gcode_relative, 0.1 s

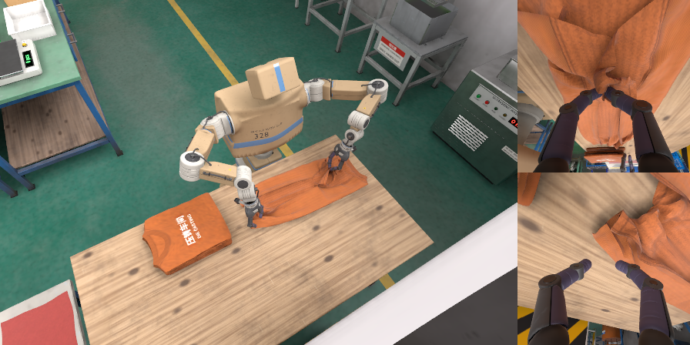R 440 -258 881, 17 12 -98, -56 83 1, 36, tips 0 -27 146, 0 26 147. L 346 222 869, 0 -30 -95, 100 -2 0, 0, tips 0 8 147, 0 -8 148. Base. Camera 966 -543 2178, -49 26 -83, 46 89 1

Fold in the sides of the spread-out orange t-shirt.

T1 G91 G1 X1.6 Y-1.4 Z4.3 A0.7 B-0.9 C3.5 S36.0
T2 G91 G1 X-4.3 Y0.6 Z-4.6 A0.0 B0.0 C-0.2 S0.4
